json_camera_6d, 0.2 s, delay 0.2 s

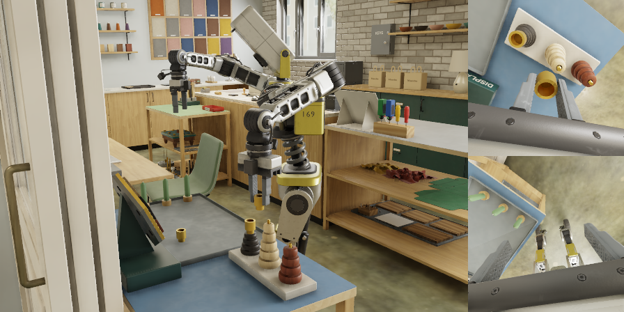R -224 -199 1897, 3 97 23, 19 -23 95, 110. L 68 113 1200, 2 97 23, 74 14 -66, 30. Base. Camera 1417, -3 -97 -23
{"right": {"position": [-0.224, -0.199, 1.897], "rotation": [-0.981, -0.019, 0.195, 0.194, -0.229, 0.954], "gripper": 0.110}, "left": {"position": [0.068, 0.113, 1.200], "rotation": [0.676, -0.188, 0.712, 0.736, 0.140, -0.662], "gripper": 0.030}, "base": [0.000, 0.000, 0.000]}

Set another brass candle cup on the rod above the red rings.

{"right": {"position": [-0.224, -0.199, 1.897], "rotation": [-0.981, -0.020, 0.195, 0.194, -0.229, 0.954], "gripper": 0.110}, "left": {"position": [0.126, 0.140, 1.127], "rotation": [0.284, -0.222, 0.933, 0.958, 0.038, -0.283], "gripper": 0.024}, "base": [0.000, 0.000, 0.000]}
